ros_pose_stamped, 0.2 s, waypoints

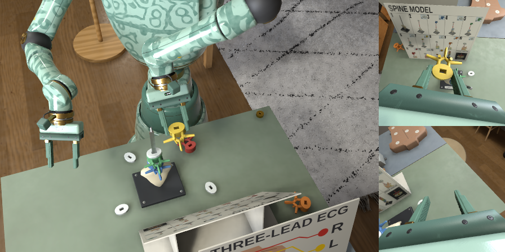R 595 -171 216, 64 9 -77, 15 -99 0, 61. L 483 140 314, 48 32 -82, 37 -92 -13, 45. Base. Camera 1144 300 1218, -59 -11 -80, -19 98 0
right_pose: {position: {x: 0.5948, y: -0.1706, z: 0.2163}, orientation: {x: -0.937, y: -0.069, z: -0.341, w: 0.024}}
right_gripper: {position: 0.0606}
left_pose: {position: {x: 0.4833, y: 0.1396, z: 0.3144}, orientation: {x: -0.939, y: -0.164, z: -0.277, w: 0.119}}
left_gripper: {position: 0.0453}
base: {forward: 0.0000, left: 0.0000, turn_left: 0.000}

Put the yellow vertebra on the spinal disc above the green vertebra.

right_pose: {position: {x: 0.5946, y: -0.1703, z: 0.2165}, orientation: {x: -0.937, y: -0.069, z: -0.342, w: 0.024}}
left_pose: {position: {x: 0.4992, y: 0.1059, z: 0.3370}, orientation: {x: -0.905, y: -0.230, z: -0.345, w: 0.093}}
left_gripper: {position: 0.0353}
base: {forward: 0.0001, left: 0.0000, turn_left: 0.000}
